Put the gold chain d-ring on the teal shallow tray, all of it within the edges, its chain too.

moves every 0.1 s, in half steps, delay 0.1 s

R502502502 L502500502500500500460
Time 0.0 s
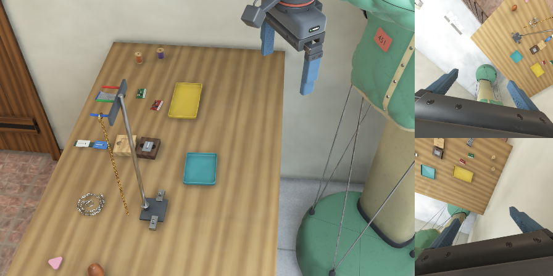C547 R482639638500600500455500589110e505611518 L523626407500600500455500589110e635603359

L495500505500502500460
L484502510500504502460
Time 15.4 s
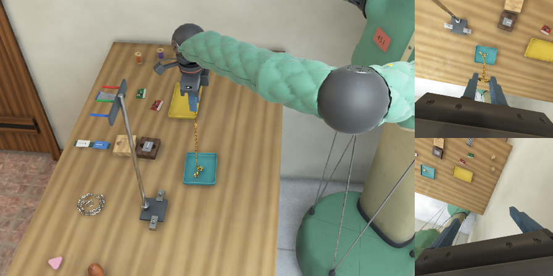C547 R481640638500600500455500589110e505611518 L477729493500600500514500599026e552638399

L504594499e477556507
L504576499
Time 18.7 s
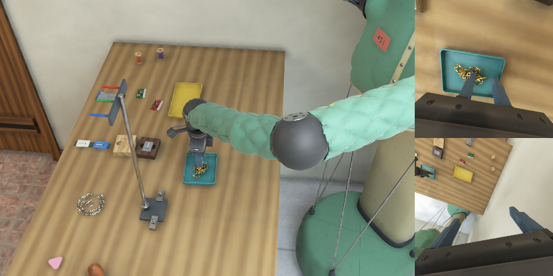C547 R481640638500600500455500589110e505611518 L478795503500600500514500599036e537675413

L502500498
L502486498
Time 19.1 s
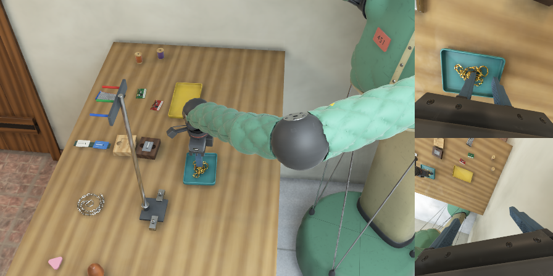C547 R481640638500600500455500589110e505611518 L478793503500600500514500599036e538673412

L504434499500500500513
L502426500
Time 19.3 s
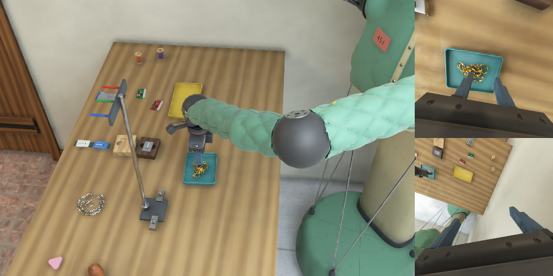C547 R481640638500600500455500589110e505611518 L478787503500600500514500599052e539669410

L504428501e507462493
L502444498e507470493
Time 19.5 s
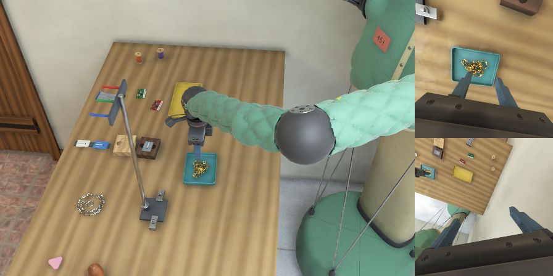C547 R481640638500600500455500589110e505611518 L478779503500600500514500599052e540664409

L502458500e505480497
L502480500
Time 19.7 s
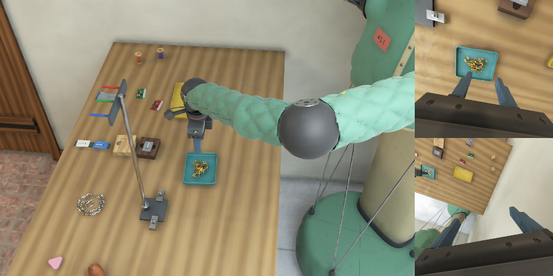C547 R481640638500600500455500589110e505611518 L478773503500600500514500599052e540661409

hold
hold
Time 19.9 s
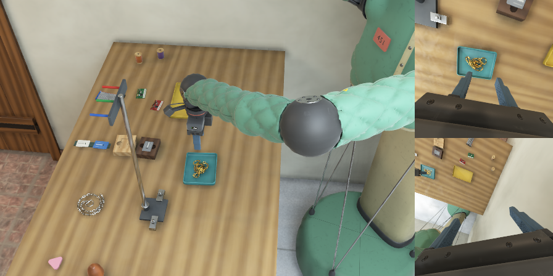C547 R481640638500600500455500589110e505611518 L478771503500600500514500599052e540660409

hold
hold
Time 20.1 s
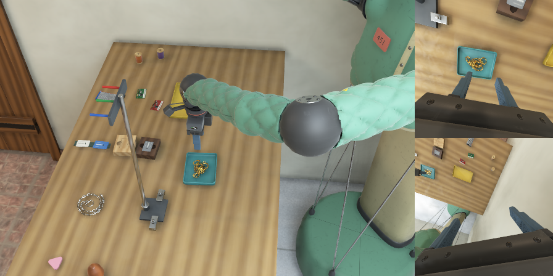C547 R481640638500600500455500589110e505611518 L478771503500600500514500599052e540660409

L504500499
hold
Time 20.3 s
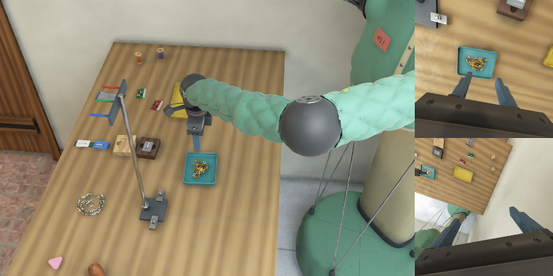C547 R481640638500600500455500589110e505611518 L478771503500600500514500599052e540660409

hold
hold
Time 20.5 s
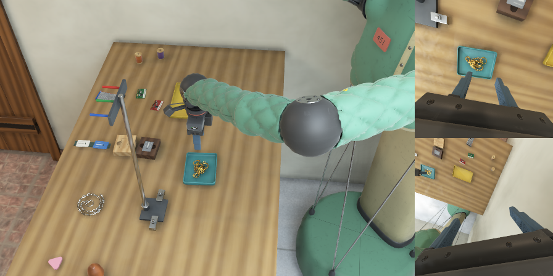C547 R481640638500600500455500589110e505611518 L478771503500600500514500599052e540660409

hold
hold
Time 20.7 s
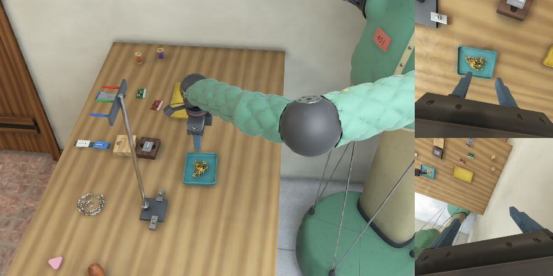C547 R481640638500600500455500589110e505611518 L478771503500600500514500599052e540660409

done
